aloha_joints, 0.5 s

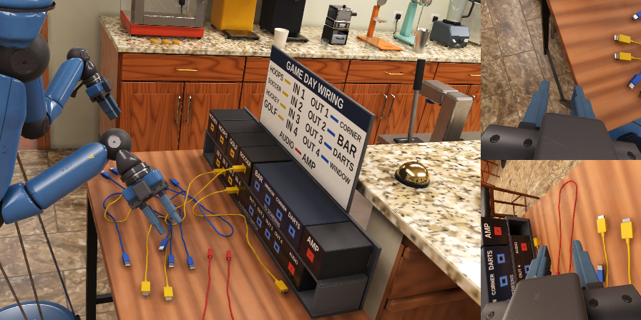R joints -8 -20 141 -42 -91 103, 382 -321 966, 47 -60 -65, -78 6 -62, 34. L joints 57 2 118 40 -112 -65, 383 440 922, 52 -29 -81, -46 -89 2, 34. Torso joints 668. Base. Camera 76 -1300 1662, 38 81 -44, 92 -36 14
[0.994, 0.042, 2.067, 0.691, -1.958, -1.140, 0.36, -0.147, -0.354, 2.467, -0.727, -1.584, 1.797, 0.36, 0.668, 0.000, 0.000, 0.000]

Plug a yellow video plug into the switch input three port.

[0.993, 0.042, 2.066, 0.690, -1.957, -1.140, 0.36, -0.001, -0.266, 2.374, -0.554, -1.840, 1.553, 0.36, 0.668, 0.000, 0.000, 0.000]
